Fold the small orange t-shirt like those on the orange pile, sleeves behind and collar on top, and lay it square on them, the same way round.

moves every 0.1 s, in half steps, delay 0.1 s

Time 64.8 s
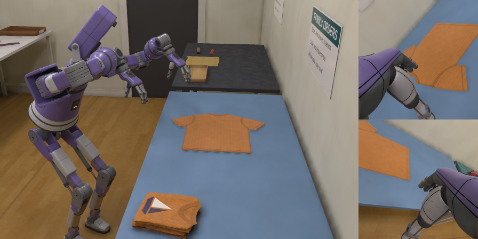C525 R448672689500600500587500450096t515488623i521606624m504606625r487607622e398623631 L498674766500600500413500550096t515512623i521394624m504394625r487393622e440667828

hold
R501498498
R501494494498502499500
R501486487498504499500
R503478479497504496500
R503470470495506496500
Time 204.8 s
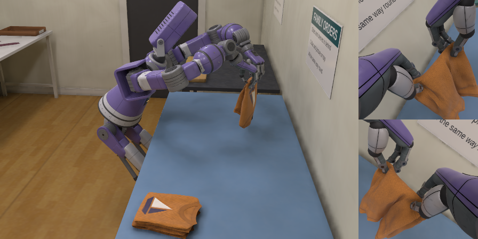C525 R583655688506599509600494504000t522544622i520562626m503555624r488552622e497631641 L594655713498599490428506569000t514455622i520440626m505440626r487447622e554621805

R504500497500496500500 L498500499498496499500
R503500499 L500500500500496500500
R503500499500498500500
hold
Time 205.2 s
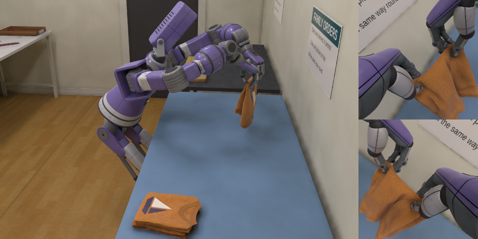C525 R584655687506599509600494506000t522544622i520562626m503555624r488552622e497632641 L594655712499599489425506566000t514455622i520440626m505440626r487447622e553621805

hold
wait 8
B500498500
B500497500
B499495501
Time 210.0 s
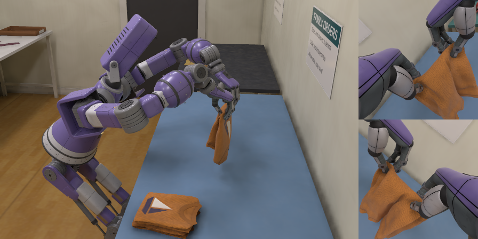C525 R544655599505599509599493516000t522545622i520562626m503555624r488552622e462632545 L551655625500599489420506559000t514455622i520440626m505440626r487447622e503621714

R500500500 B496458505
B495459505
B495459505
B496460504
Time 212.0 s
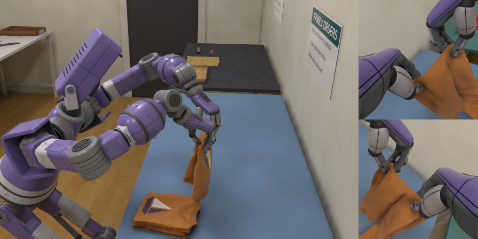C525 R520655535505599510597493522000t522545622i520562626m503555624r488552622e442632476 L526655562500599489416506554000t514455622i520440626m505440626r487446622e472621647

Rm502491496 B498478503
B498480503
B498481502
Rt499533480 B498483502
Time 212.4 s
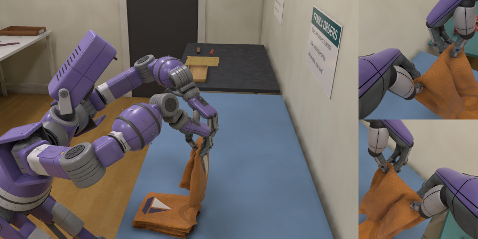C525 R518655527505599510597493523000t522545622i520562626m504555624r488552622e440632468 L524655554500599489416506553000t514455622i520440626m505440626r487446622e469621639

B498484502
B499486502
Rm500490495 B499488501
B499490501
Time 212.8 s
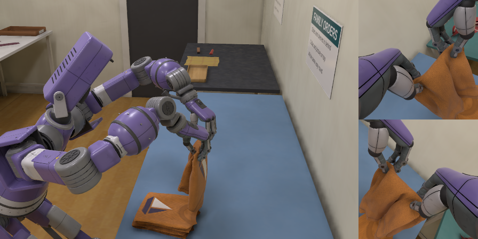C525 R516655522504599510597493523000t522545622i520562626m504555624r488552622e439632462 L522655549501599489415506553000t514455622i520440626m505440626r487446622e466621633

B499492501
Rt499534479 B499493501
B499495501
B500497500
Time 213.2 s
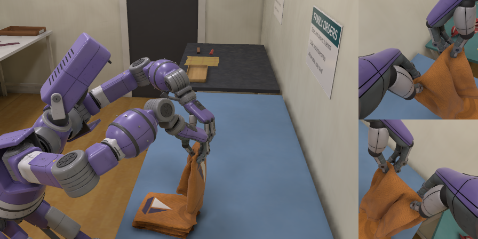C525 R515655519504599510597493524000t522545622i520562626m503554624r488552622e438632458 L521655545501599489415506552000t514455622i520440626m505440626r487446622e465621630

hold
Ri500470486
hold
hold
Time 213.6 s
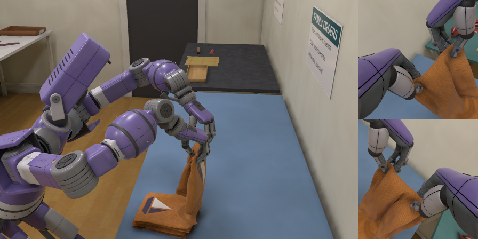C525 R515655518504599510597493524000t522545622i520562626m503554624r488552622e438632457 L520655545501599489415506552000t514455622i520440626m505440626r487446622e465621629

hold
hold
hold
hold
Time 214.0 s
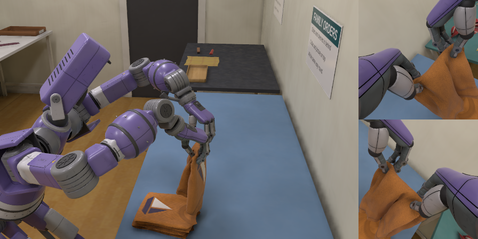C525 R515655518504599510597493524000t522545622i519562626m503554624r488552622e438632457 L520655545501599489415506552000t514455622i520440626m505440626r487446622e465621629

hold
hold
hold
hold
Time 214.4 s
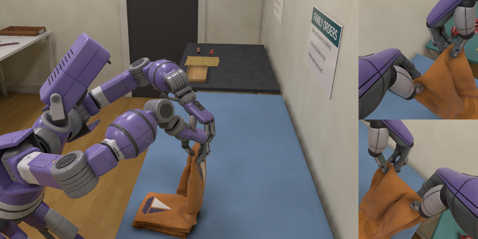C525 R515655518504599510597493524000t522545622i519562626m503554624r488552622e438632457 L520655545501599489415506552000t514455622i520440626m505440626r487446622e465621629

R503500499501502498500 L503500499499502497500
R505500498501504498500 L505500498499504497500
R511500496501504498500 L512500497499502497500
R518500495502502496500 L518500495497500496500
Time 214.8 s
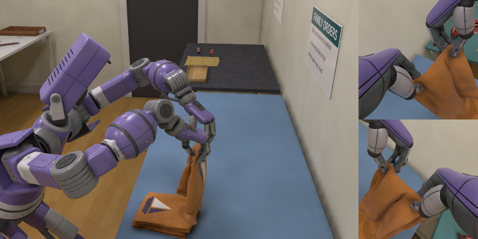C525 R515655518505599510597492522000t522545622i519562626m503554624r488552622e438632457 L521655544502599489416508554000t514455622i520440626m505440626r487446622e465621629

R524500491501500494500 L523500493496500494500
R527500490502500492500 L528502493496500494500
R531502490502502492500 L531502490494500493500
R536504490502502490500 L536502490494498493500
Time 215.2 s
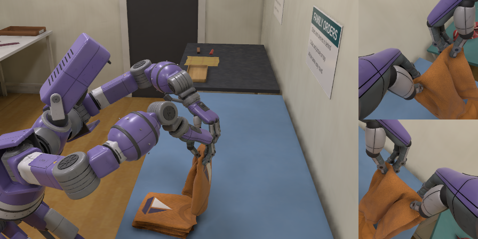C525 R520655516509599511597489521000t522545622i519562626m503554624r488552622e439634458 L526655543505599487416512554000t514455622i520440626m505440626r487446622e466622628

R538504489502500490500 L537504491495498491500
R539504487503500488500 L540506490493498490500
R541504488503502488500 L541504488493500490500e509510485
R542506486501502487500 L543506489494500489500e508506484
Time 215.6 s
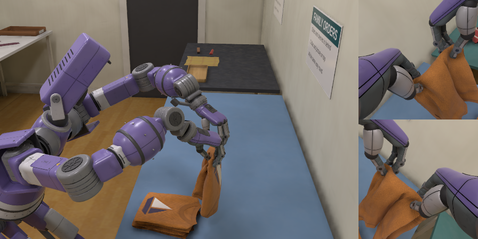C525 R528656514516598513596481521000t522545622i519562626m503554624r488552622e440636459 L534656541511598482417519552000t514455622i520440626m505440626r487446622e469625625

R543506487501502487500 L544506492494498489500r500502499
R543508489503502488500 L542506491492498489500
R542510491503502488500e509510509 L544510492492498489500
R540512490503500488500e511508510 L541514493493498490500
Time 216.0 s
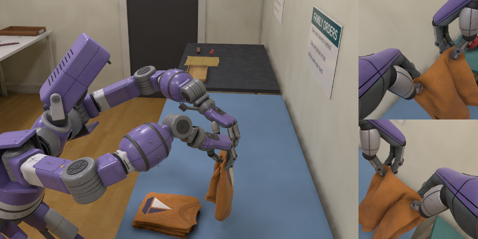C525 R538657511525596514594473519000t522545622i519562626m503554624r488552622e443639461 L543657538518596478418527551000t514455622i520440626m505440626r487447622e471627621

R538516489502500490500 L539516492493500490500
R537520491502502490500 L539518492493500490500
R536518493501502489500 L536518493493498490500
R534520494502502490500 L534520494495498491500
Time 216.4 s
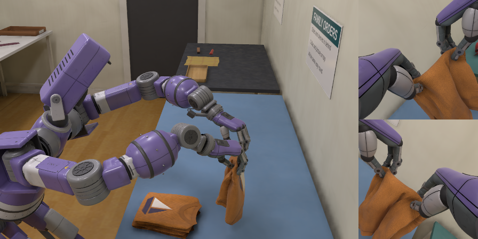C525 R547660510532593516592465518000t522545622i519562626m503554624r488552622e445642463 L552660536525593474420535549000t514455622i520440626m505440626r487447622e473632618

R529520494502500490500 L529520496495500491500
R525516494502500492500 L526516497496500494500
R520514496501502494500 L521516497496498494500
R517512497501502494500 L517512497
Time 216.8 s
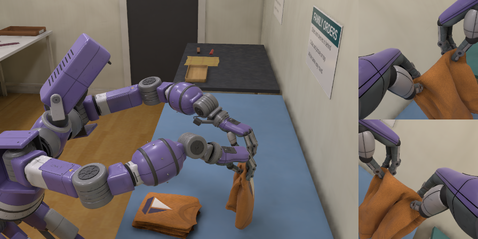C525 R553664508538591517590459517000t522546622i519562627m503554624r488552622e447646465 L559664535530591471422541547000t514455622i520439626m505440626r487447622e475636615

R512510497 L512510499497500496500
R507506499501500498500 L509504500
R502504501501500498500 L502504501
R497504501 L497504501
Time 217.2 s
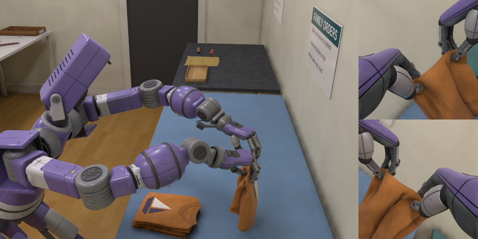C525 R556666508541590517589457516000t522546622i519562627m503554624r488552622e448648466 L562666535532590469423544546000t514455622i520439626m505440626r487447622e475639614

R493506501 L492506503e499492506
R488508501 L488508503
R486510502 L485510504
R481514502 L481514502
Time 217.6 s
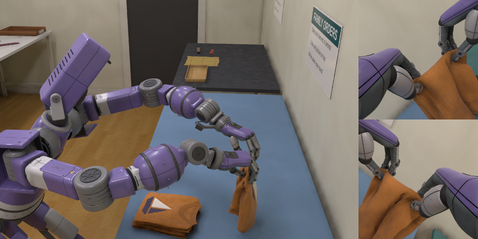C525 R555667508541589517588456516000t522546622i519562627m503554624r488552622e447648465 L561667535532590469423544546000t514455622i520439626m505440626r487447622e475638616

R478516505 L479514503
R476518504 L476516504
R473518505 L473520505
R471520506 L472522507
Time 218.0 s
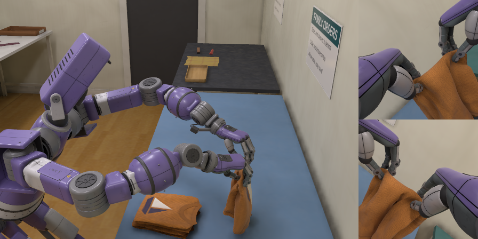C525 R550671509541589517588456516000t522546622i519562627m503554624r488552622e444650461 L556671536533589469423544546000t514455622i520439626m505440626r487447622e474638620

R471522506 L470522508
R468524507e481506478 L466524506
R465524508 L464526505
R462526506 L464526507e493506525
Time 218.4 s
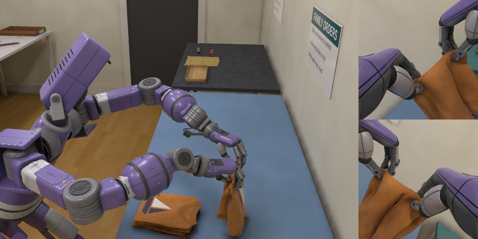C525 R544675510541589517588456516000t522546622i519562627m503554624r488552622e441652456 L550675537533589469423544546000t514455622i520439626m505440626r487447622e473640625

R462526506 L463524509e492508527
R462524506 L462524506
R461524508 L459526507
R460522510 L459522507
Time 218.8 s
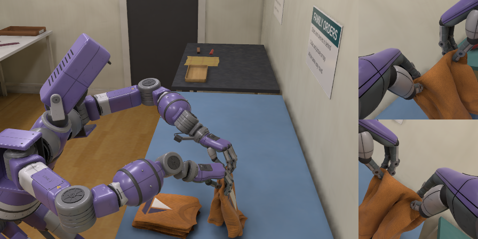C525 R536681512541589517588456516000t522546622i519562627m503554624r488552622e436655452 L542681539533589469423544546000t514455622i520439626m505440626r487447622e471643631

R458522509 L458520509
R456518508 L458518509
R459518507 L459518507
R459518507 L459518507e490508522
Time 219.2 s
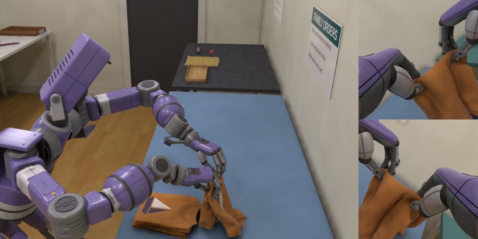C525 R527685514541589517588456516000t522546622i519562627m503555624r488552622e432659448 L533685541533589469423544546000t514455622i520439626m505440626r487447622e469647636

R461520508 L461520508e491510520
R464520507e484506488 L464520507e491510515
R466522506 L466520506
R471516506 L469518505
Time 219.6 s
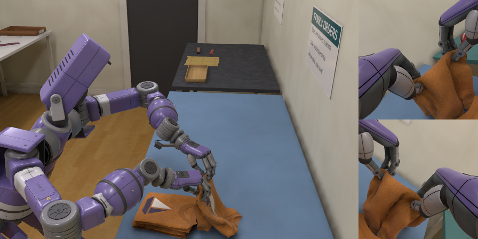C525 R519690515541589517588456516000t522546622i519562627m503554624r488552622e428662445 L524689542533589469423544546000t514455622i520439626m505440626r487447622e468649640

R471520506 L471522506
R475518506 L475518506
R479516503 L478516505
R480514504 L480514504
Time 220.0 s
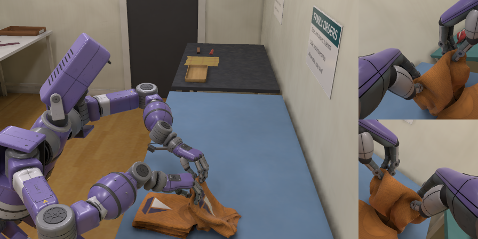C525 R513693516541589517588456516000t522546622i519562627m503555624r488552622e426664443 L518693543533589469423544546000t514455622i520439626m505440626r487447622e466652643

R483512503 L485512504
R486510502 L486510502
R490508502 L491506500
L496506500
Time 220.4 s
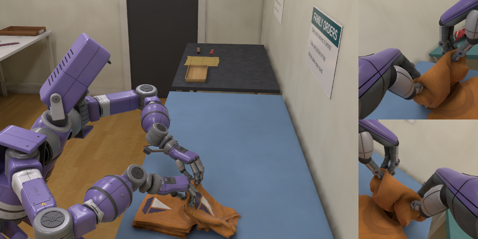C525 R509696517541589517588456516000t522546622i519562627m503555624r488552622e424666443 L515696544533589469423544546000t514455622i520439626m505440626r487447622e465654644

R498502499 L497504501
hold
hold
hold
